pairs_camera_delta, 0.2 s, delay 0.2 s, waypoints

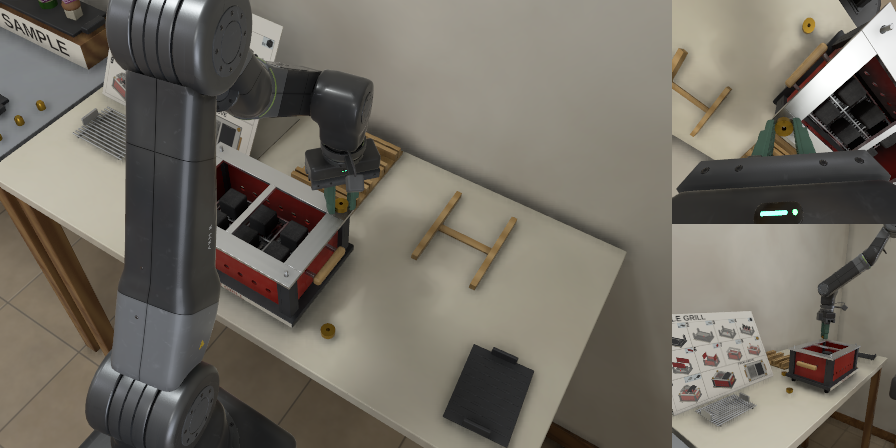R 9 -35 1089, -2 62 78, -96 21 -18, 25. Base. Camera 984, 2 -63 -78

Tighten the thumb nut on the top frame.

position x=+0 y=+1 z=-1 rotation rx=-1.2 ry=+30.8 rz=+38.4 grip=-25 | base forward=+0 left=+0 turn_left=+0.0
